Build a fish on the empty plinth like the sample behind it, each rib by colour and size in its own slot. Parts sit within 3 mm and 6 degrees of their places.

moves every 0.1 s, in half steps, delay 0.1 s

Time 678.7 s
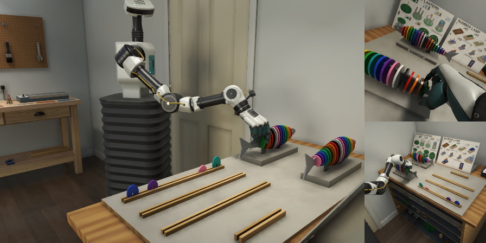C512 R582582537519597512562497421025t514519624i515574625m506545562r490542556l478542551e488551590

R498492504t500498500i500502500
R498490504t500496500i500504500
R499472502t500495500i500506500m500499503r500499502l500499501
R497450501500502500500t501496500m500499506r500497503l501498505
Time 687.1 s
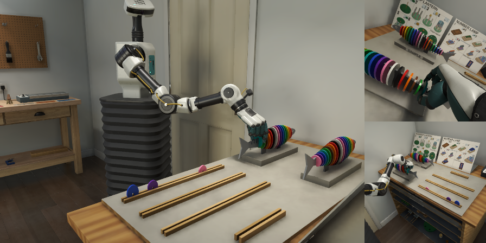C512 R579581535519598512563497422023t515520624i515572625m507545563r490543556l478542551e486552588

R498502504
R498498504
hold
hold
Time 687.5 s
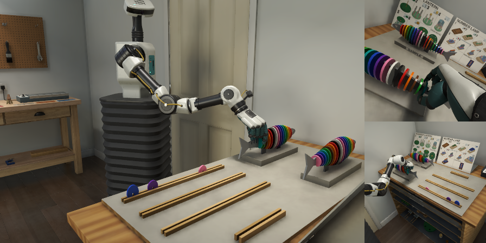C512 R579582535519598512563497422023t515520624i515572625m507545563r490543556l478542551e486552588

Rt500507499i501494499
R498494504t501500500i500499500
Rt500498500i500502500
R499490502t500496500i500504500
R499474502t500495500i500506500m500499503r500499502l500499501
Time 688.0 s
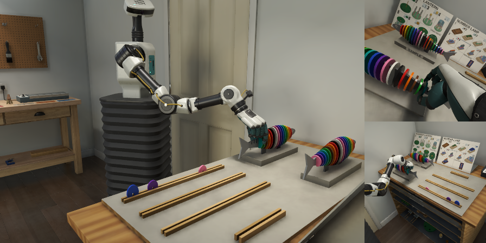C512 R579582535519598512563497422026t515518625i515574625m507545563r490543556l478542551e486552588

R497452501m500500506r500496504l501497503
R490428497500504500500t500498500m500500506r500499505l500499504
R479414489500508500500m500500506r500499503l500499503
R455420474500516500500m500500505r500501505l500499506
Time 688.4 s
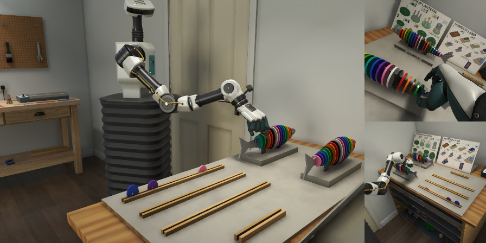C512 R578571534519597511562497421033t515514625i515579625m507544569r490541560l478540554e487550586

R431442459500524500500t500502500i500499500m500499505r500499506
R408472442500534500500t501507499i501495499m500500502r500499504
R393496432500540500500t500501500i500499500m500500502r500499502
R385510426499544502500t500505500i500495500m499500500
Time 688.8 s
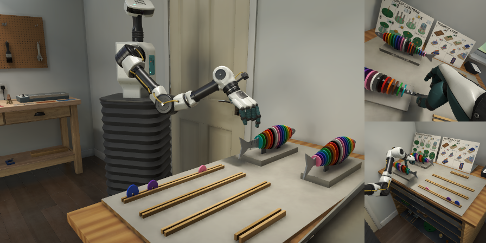C512 R563562524522597507545497411027t515518624i515576625m506544573r490540565l478539559e477554578

R384512425499544502500t500498500i500501500m500500501r500500501
R385510426500544500500t500499500
R385510427500544500500i500502500
R385510427500544500500
